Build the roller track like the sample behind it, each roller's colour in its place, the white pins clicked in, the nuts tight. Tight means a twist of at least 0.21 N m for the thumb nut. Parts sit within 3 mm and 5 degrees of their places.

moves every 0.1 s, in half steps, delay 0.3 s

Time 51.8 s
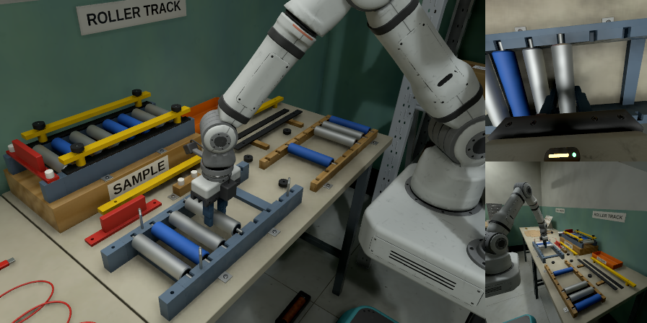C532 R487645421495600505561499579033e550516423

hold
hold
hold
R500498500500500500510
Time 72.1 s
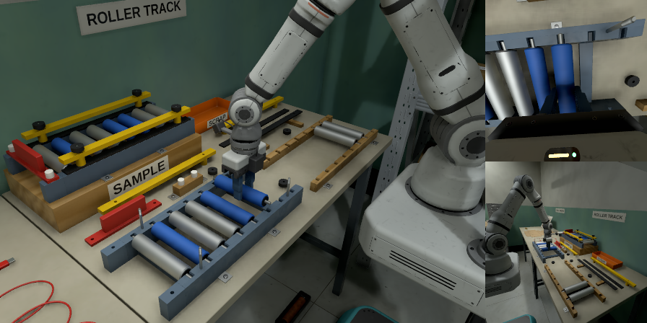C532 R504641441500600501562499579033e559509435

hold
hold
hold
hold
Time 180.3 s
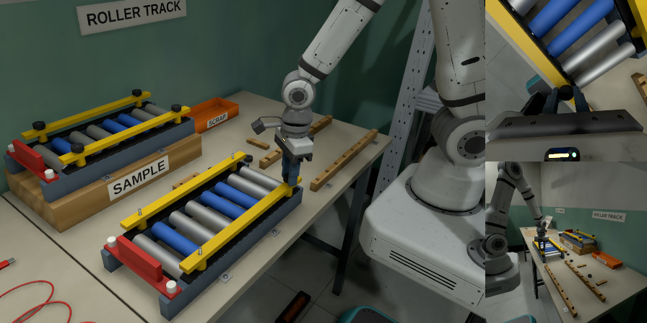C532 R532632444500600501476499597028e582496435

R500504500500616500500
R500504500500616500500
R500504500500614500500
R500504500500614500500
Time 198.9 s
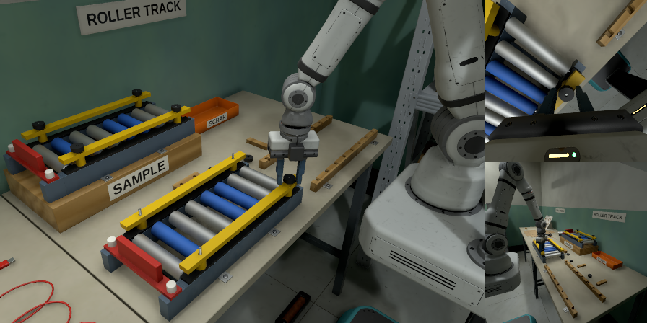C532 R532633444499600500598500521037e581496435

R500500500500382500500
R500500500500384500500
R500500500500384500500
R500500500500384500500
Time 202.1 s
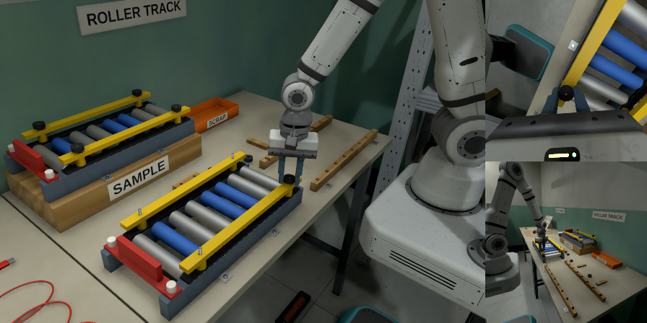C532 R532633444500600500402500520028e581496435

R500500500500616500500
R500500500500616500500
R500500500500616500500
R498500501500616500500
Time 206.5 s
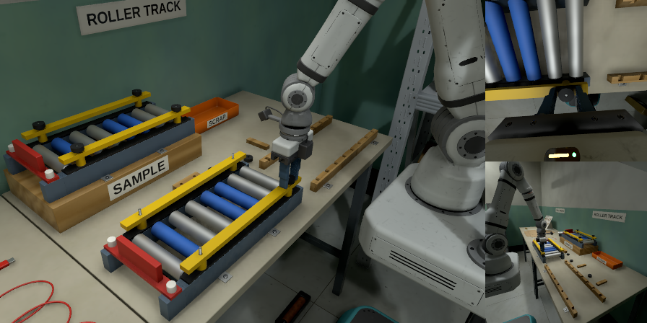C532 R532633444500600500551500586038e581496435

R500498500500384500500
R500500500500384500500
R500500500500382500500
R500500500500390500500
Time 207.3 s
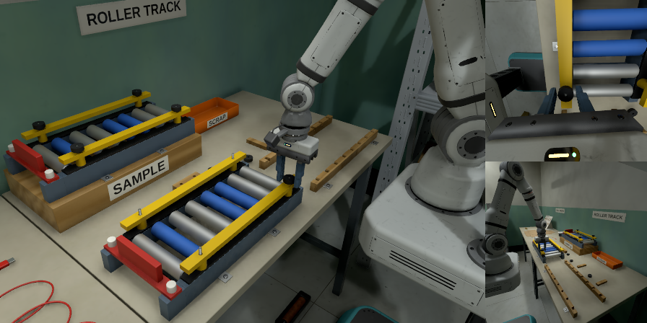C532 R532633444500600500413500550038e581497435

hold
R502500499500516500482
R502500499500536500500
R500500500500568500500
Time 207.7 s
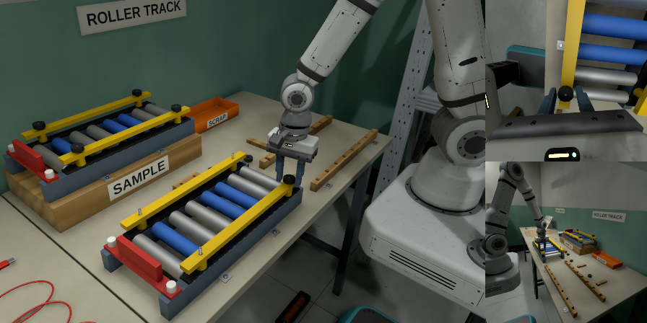C532 R532633444500600500410500544038e581497435

R500500500500596500500
R500500500500612500500
R500500500500616500500
R500500500500482500500
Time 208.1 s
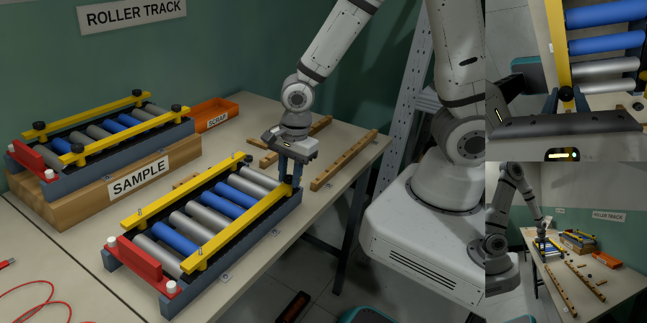C532 R532633444500600500430500571029e581497435

hold
hold
hold
hold
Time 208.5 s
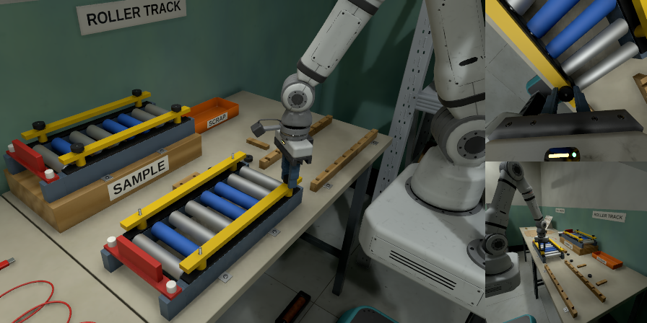C532 R532633444500600500455500589029e581496435

R500500500500512500500
R500500500500524500500
R500500500500532500500
R500500500500530500500
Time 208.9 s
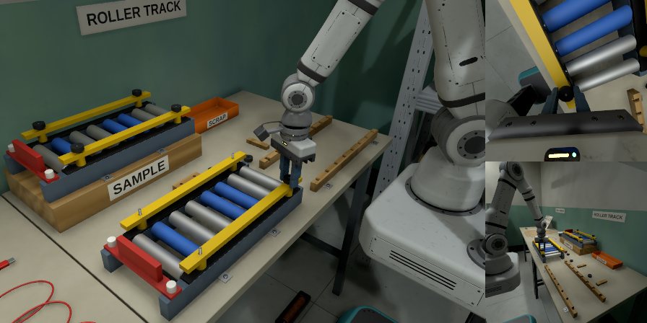C532 R532633444500600500447500585029e581496435

R500500500500520500500
hold
hold
R500500500500514500500
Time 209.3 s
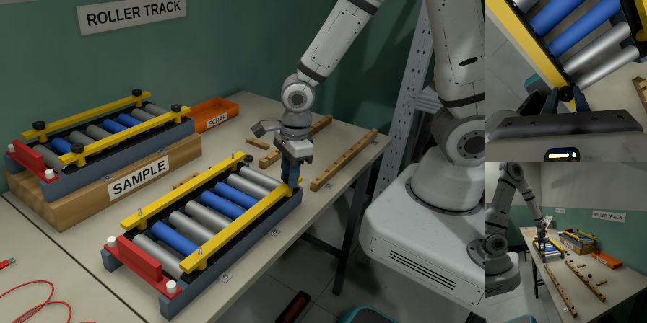C532 R532633444500600500465500594029e581496435

R500500500500530500500
R500500500500538500500
R500500500500538500500
R500500500500536500500
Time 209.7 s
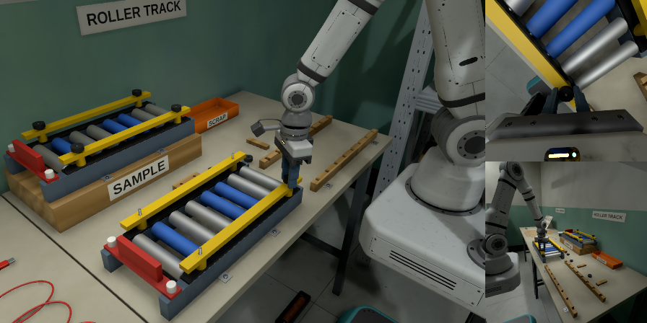C532 R532633444500600500472500596029e581496435

R500500500500534500500
R500500500500522500500
R500500500500510500500
hold
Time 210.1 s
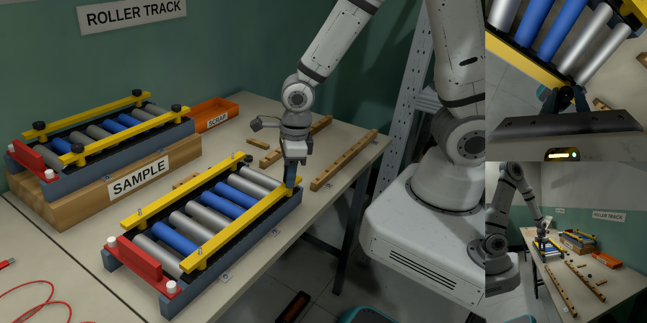C532 R532633444500600500497500600029e581496435

hold
R500500500500516500500
R500500500500532500500
R500500500500540500500
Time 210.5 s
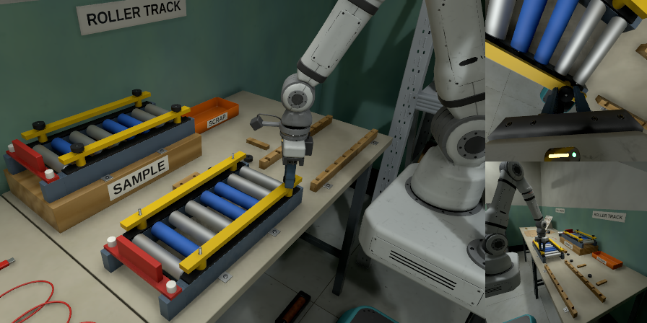C532 R532633444500600500504500600029e581496435

R500500500500540500500
R500500500500540500500
R500500500500536500500
R500500500500524500500
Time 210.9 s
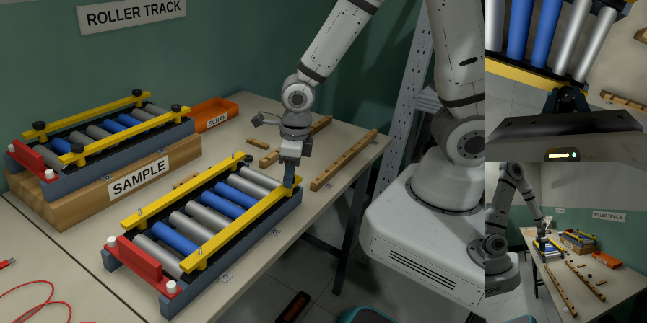C532 R532633444500600500525500597029e581496435

hold
hold
hold
R500500500500516500500
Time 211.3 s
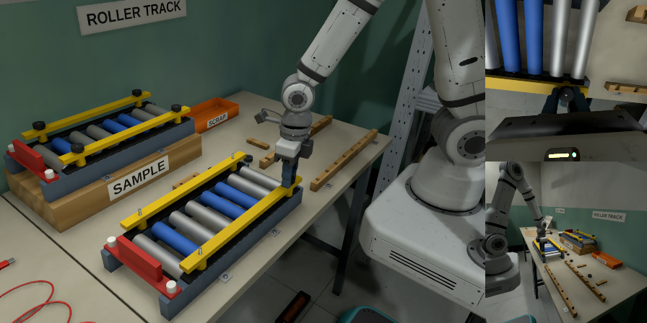C532 R532633444500600500544500590029e581496435

R500500500500530500500
R500500500500540500500
R500500500500540500500
R500500500500540500500
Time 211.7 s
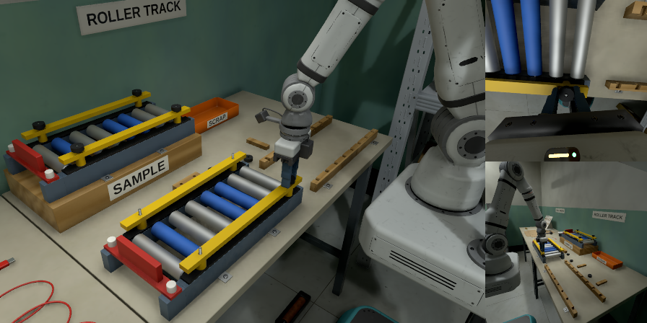C532 R532633444500600500550500586029e581496435

R500500500500538500500
R499500498500526500500
hold
hold
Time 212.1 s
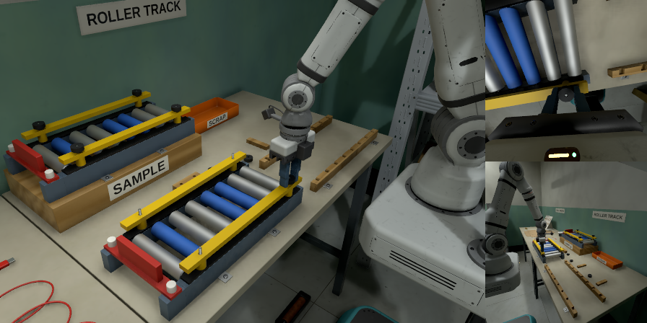C532 R532633444500600500572500569029e581496435

hold
R499500498500518500500
R499500498500536500500
R499500498500548500500
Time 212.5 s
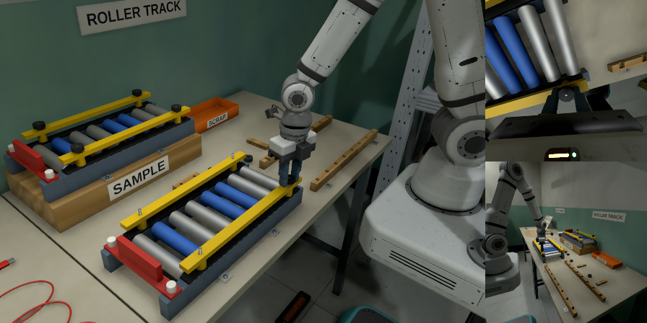C532 R532633444500600500577500563029e581497435

R499500498500546500500
R499500498500530500500
hold
hold
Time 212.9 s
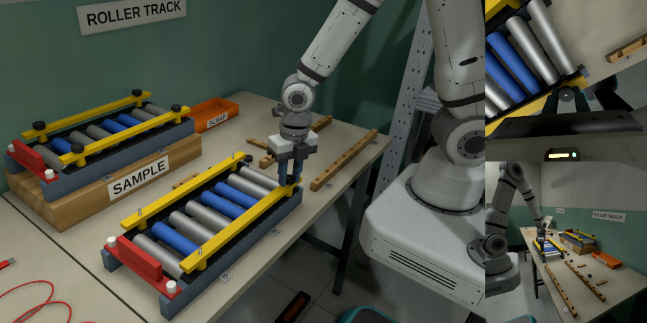C532 R532633444500600500591500542029e581497435

hold
R500500500
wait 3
R500500500500500500510
R500500500500500500509
hold
hold
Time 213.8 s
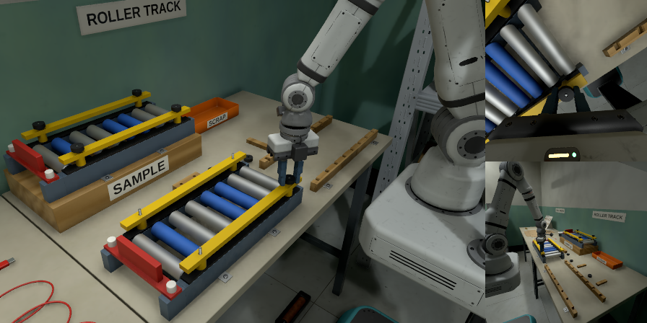C532 R532633444500600500594500534029e581496435

R500500500500498500500
R500500500500492500500
R499500498500478500500
R499500498500458500500
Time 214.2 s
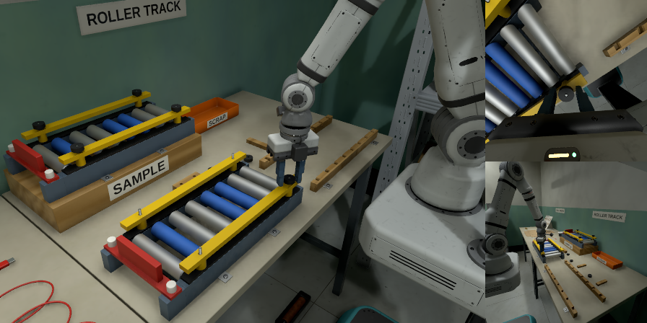C532 R532633444500600500594500534038e581496435

R500500500500442500500
R500500500500434500500
R500500500500442500500
R500500500500468500500
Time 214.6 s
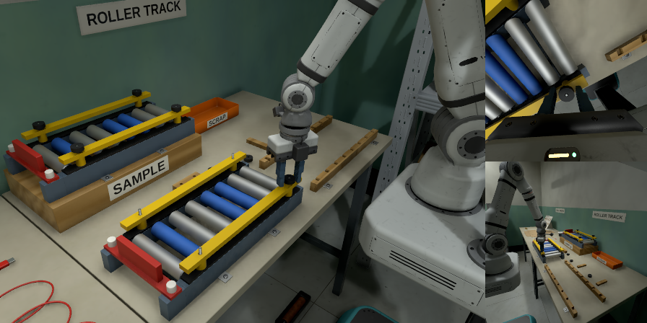C532 R531633444500600500588500548038e581497435

R500500500500490500500
hold
hold
R500500500500516500482
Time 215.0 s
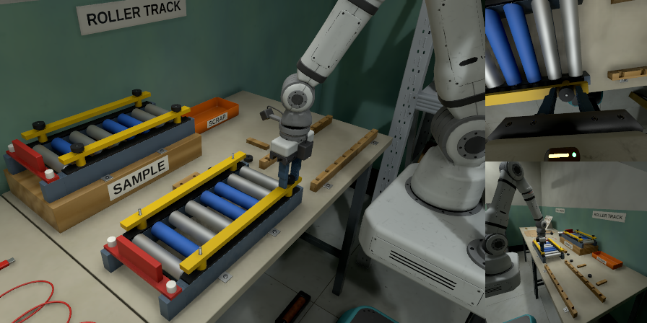C532 R531633444500600500565500576038e581497435

R500500500500536500500
R500500500500568500500
R502500499500596500500
R499500498500614500500
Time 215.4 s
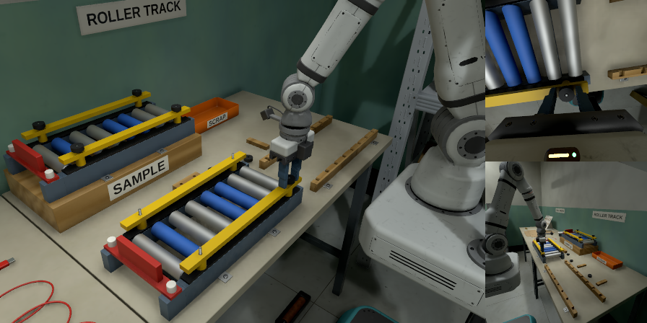C532 R531633444500600500569500572036e581497435

R500500500500462500500
hold
hold
hold
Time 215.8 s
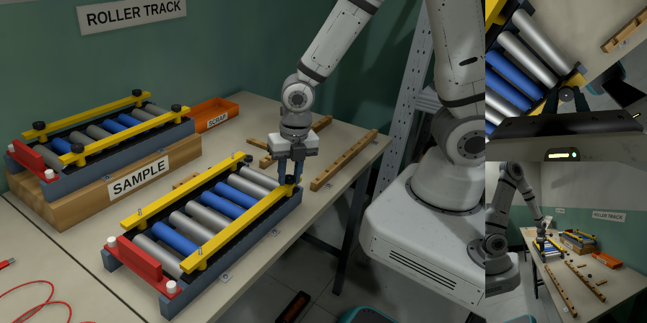C532 R532633444500600500598500519028e581496435

hold
R500500500500512500500
R500500500500524500500
R500500500500532500500
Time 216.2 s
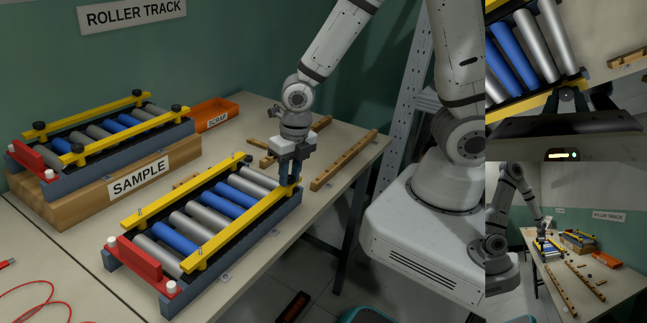C532 R532633444500600500582500557027e581496435

R500500500500532500500
R500500500500524500500
hold
hold
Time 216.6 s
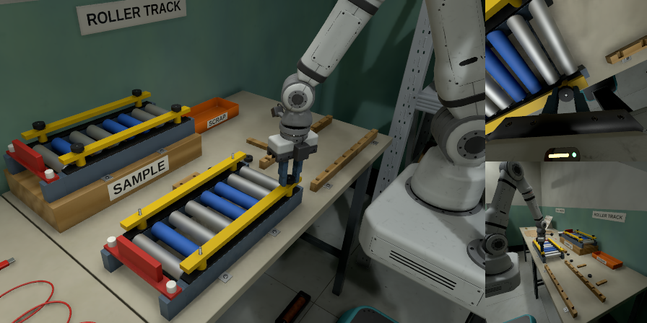C532 R532633444500600500589500546027e581496435

R500500500500504500513
hold
hold
hold
hold
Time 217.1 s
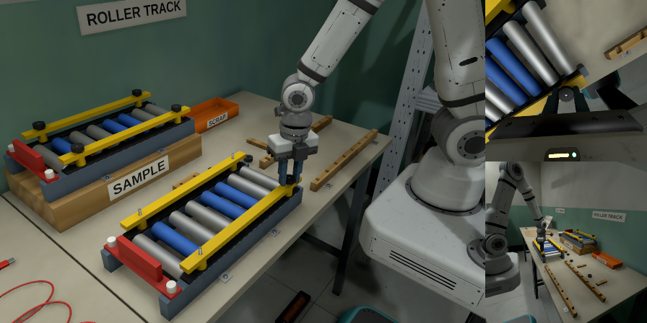C532 R532633444500600500592500540027e581496435

hold
hold
hold
R500466504500498500500
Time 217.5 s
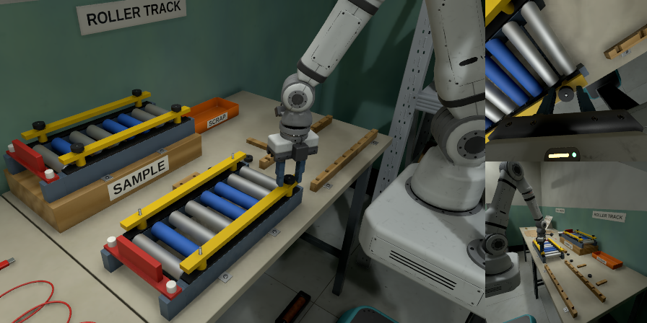C532 R532633444500600500592500539040e581496435

R500436516500494500500
R504426553500482500500
R508444594500470500500
R505468622500464500500
R509488632500460500500
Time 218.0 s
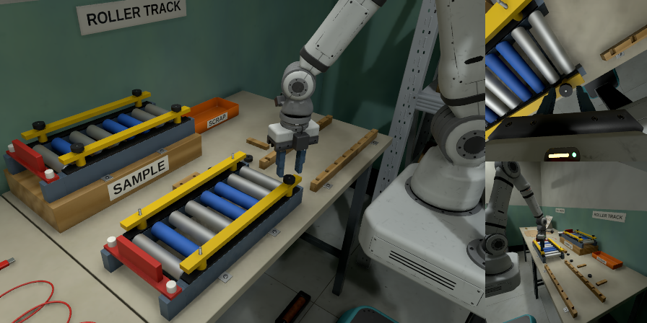C532 R532625446500600500591500541040e586494435

R509498637502458499500
R510502638502458499500
R510502638502458499500
R510502638502458499500
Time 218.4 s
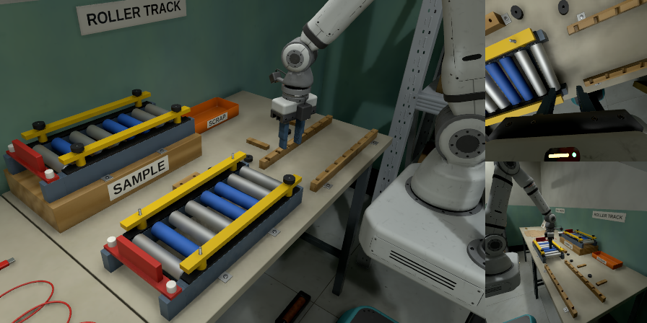C532 R534619470499600500578501563040e592493441

R510502638502458499500
R510502638503458501500
R510502638503458501500
R510502638502458499500
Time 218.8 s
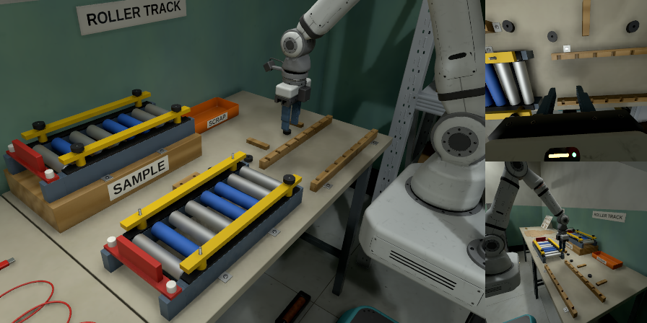C532 R537619497500600500557500582040e589496453

R510508638502458499500
R509516637502458499500
R509536625502460499500
R507554613500466500500
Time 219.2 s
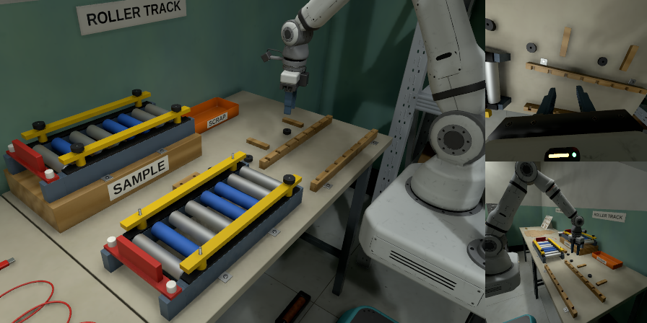C532 R540619524500600500531500595040e586502467

R506570581501476502500
R503574551503484501500
R501560522
R499542507
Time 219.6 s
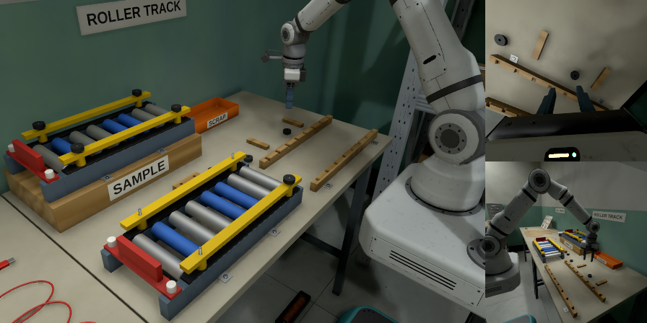C532 R542627548500600500505500600040e583513483

R499520503
hold
R500500500
hold
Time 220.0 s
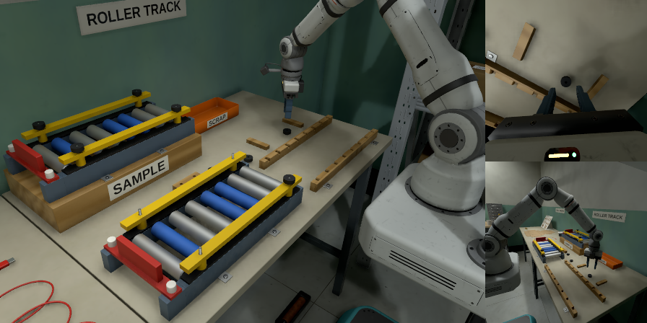C532 R542638553500600501500499600040e580521491

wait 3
R504526498
R507554496498500501500
R508572498
R504566500
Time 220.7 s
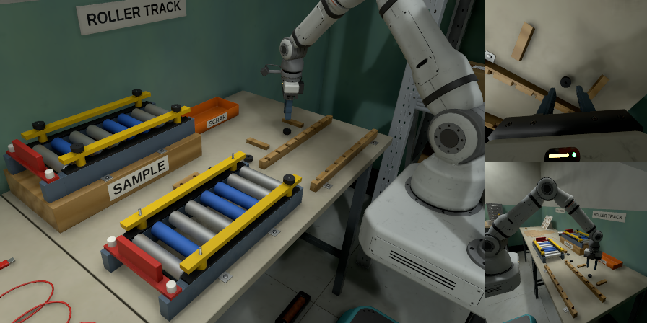C532 R542638553500600501501499600040e580521492

R502550499
R500532500
R500516500
hold
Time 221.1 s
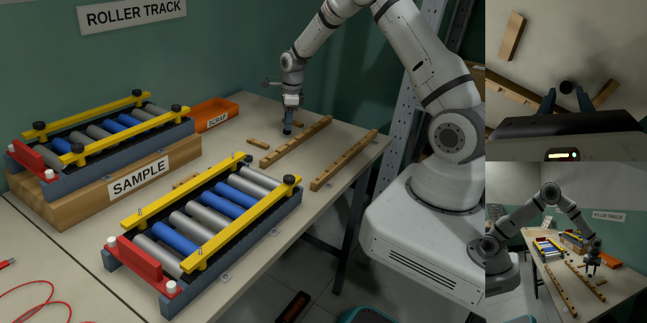C532 R543650553500600500501500600040e578527496

hold
hold
hold
R500498500500502500479
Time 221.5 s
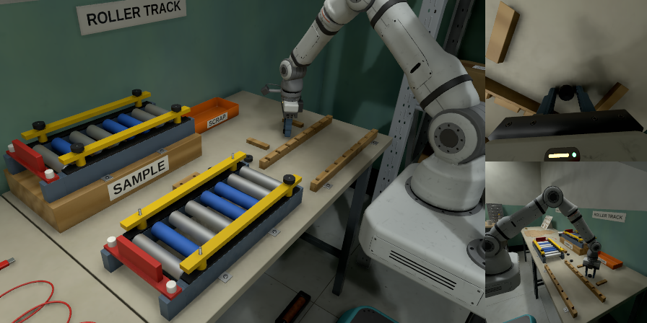C532 R543655553500600500501500600040e577529498

hold
hold
hold
hold
hold
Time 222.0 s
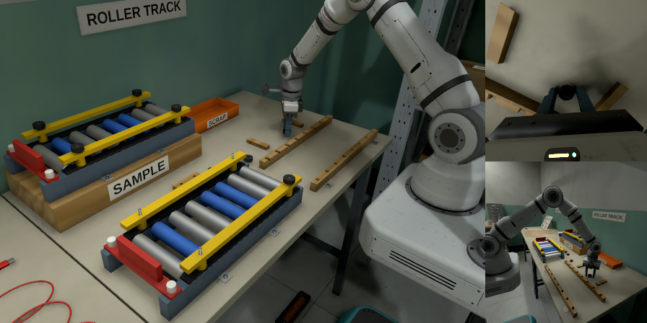C532 R543655553500600500501500600035e577529498

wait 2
R500466500
R498430496500496500500
R492396486500486500500
R484386467500472500500
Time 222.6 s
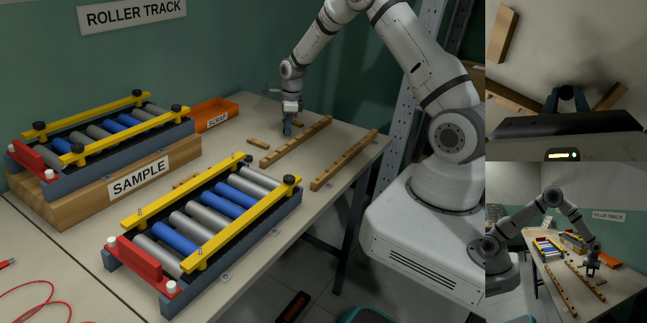C532 R543655553500600500501500600029e577529498

R470394446500452500500
R459414425500434500500
R452444412500422500500
R451466411499418498500
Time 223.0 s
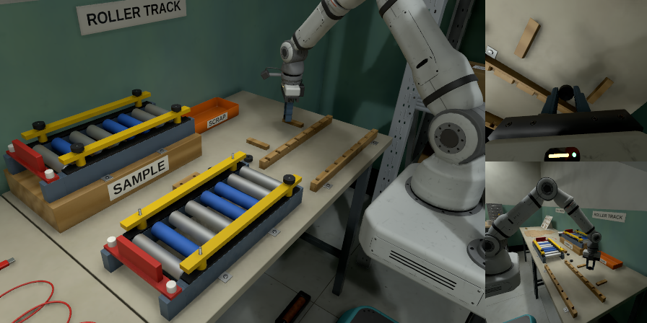C532 R542637550500600500492500600029e580519490

R453484410499418498500
R453492410500420500500
R452496408498420501500
R452498408498418501500
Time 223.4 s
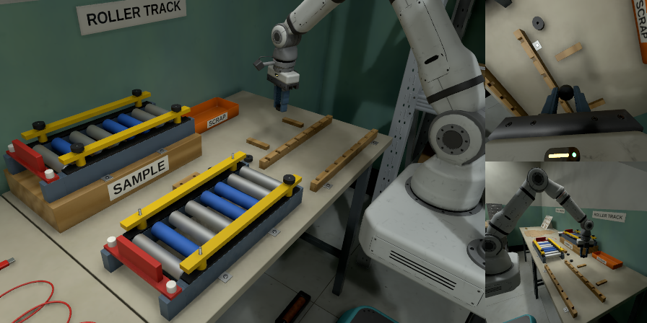C532 R532624534500600501444499583029e579510476

R451500411498418501500
R451500411500418500500
R451500411500418500500
R452500408500418500500
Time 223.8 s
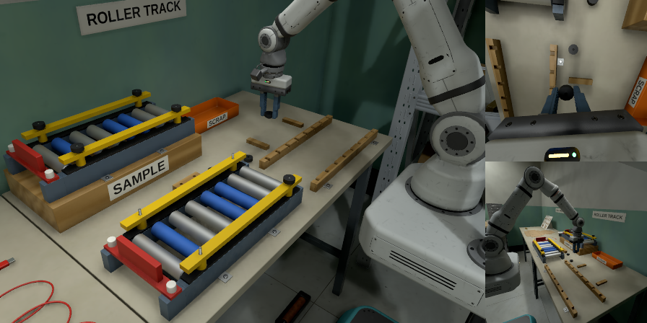C532 R522623516500600501408500540029e576507467

R453500410498418501500
R453498410498418501500
R454498411498420501500
R456500415500424500500
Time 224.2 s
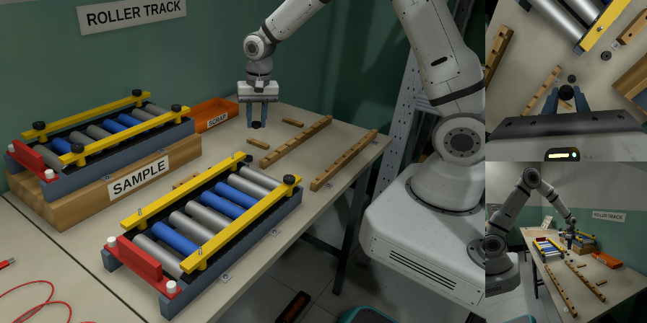C532 R512623498501600501401501483029e572506459

R460504426500434500500
R467508440500446500500
R480514463498466501500
R490520482498484501500
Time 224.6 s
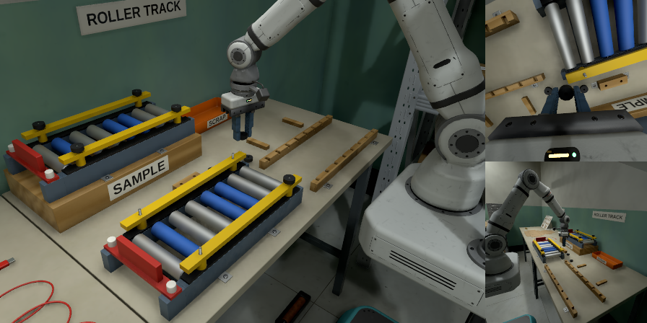C532 R502623480500600501425501434029e567506451

R497516495
R500506500500498500500
hold
hold
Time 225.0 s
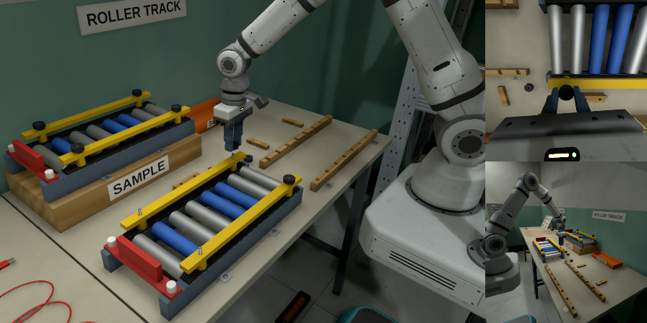C532 R497626472500600501446501416029e564508448

R500500500
hold
hold
R500500500
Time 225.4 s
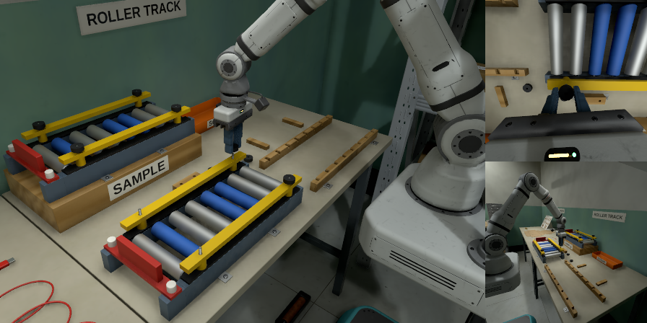C532 R497626472500600501447501415029e563508448

R500504500
R500508500
R500510500
R500508500
R500508500
R500510500
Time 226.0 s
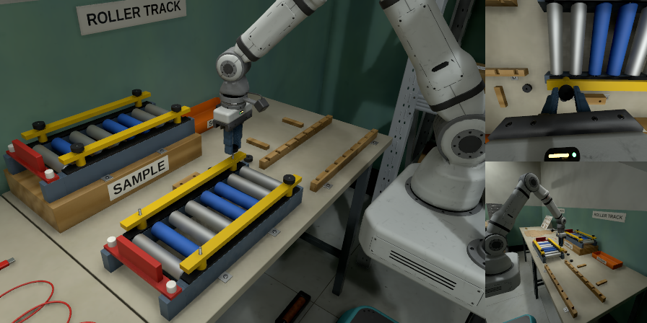C532 R497627472500600501447501415029e563508448

R500514500
R500518500
R500510500
R500506500
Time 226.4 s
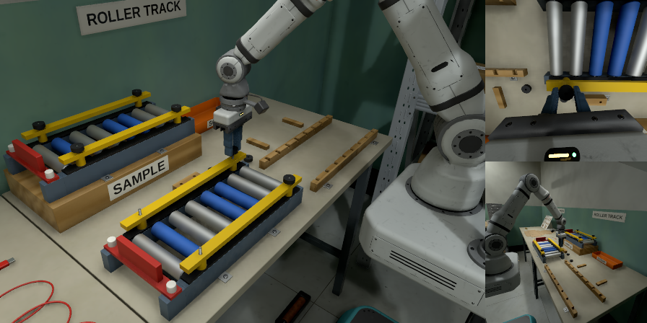C532 R497628472500600501447501415029e562509448

hold
hold
R498502501500530500500
R498502501500562500500
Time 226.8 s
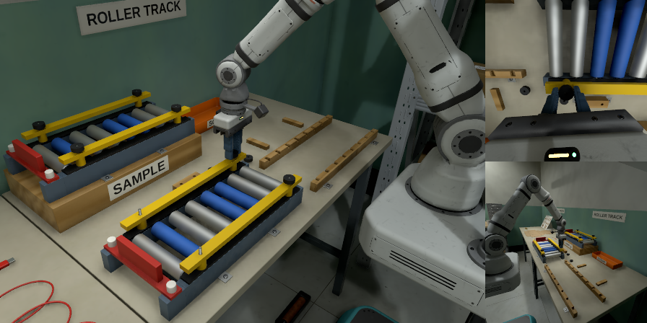C532 R497631472500600501447501415029e561510449

R498502501500590500500
R498502501501604502500
R498502501501612502500
R500502500500614500500
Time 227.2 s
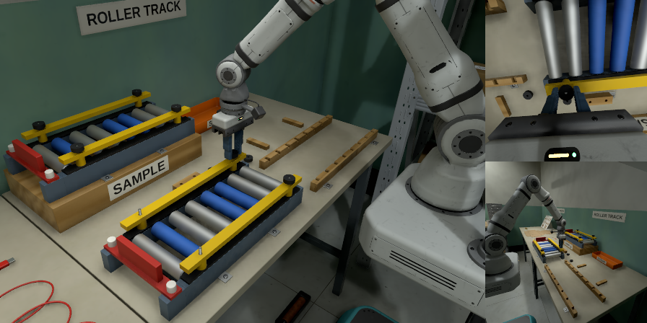C532 R497631472500600501431501427029e561510449

R500502500500614500500
R500502500501614502500
R500502500501616502500
R500502500500616500500
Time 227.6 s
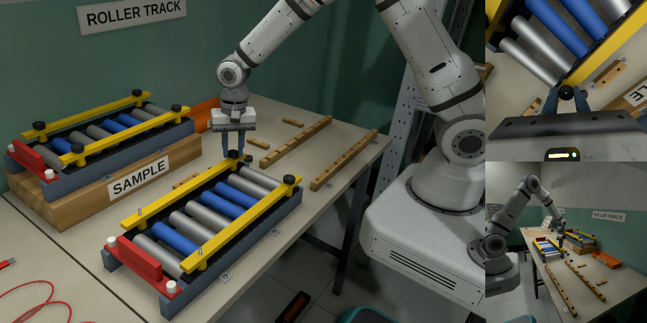C532 R497631472500600501400500492029e561510449

R500502500500614500500
R500502500501614502500
R500502500500614500500
R500502500502616499500
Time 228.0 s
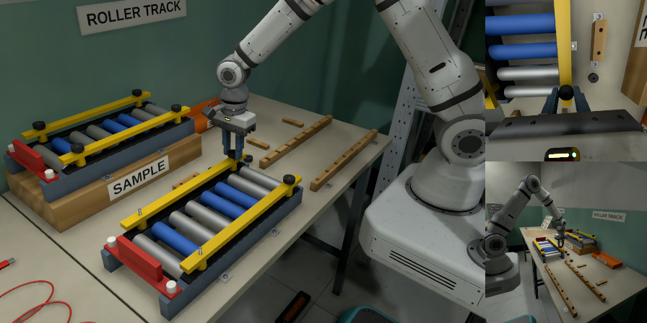C532 R497631472500600501425500566029e561510449

R500502500502616499500
R500502500500614500500
R500502500503614501500
R500502500503614501500
